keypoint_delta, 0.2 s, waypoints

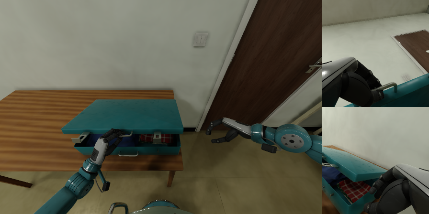R 212 424 243, -59 81 -6, -34 -17 93, 21, tips 15 29 125, 21 64 126, 4 64 125. L -171 441 263, 57 25 79, 0 95 -30, 0, tips 15 -41 123, 21 -51 124, 4 -49 123. Base. Head 0 46. Camera 677, 0 72 70, 100 0 0

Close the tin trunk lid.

R500500500502500495499499503t500500499i500500500m500500500 L500506497500498500500498500t502487495i499506497m500501500 B500500500 E500500
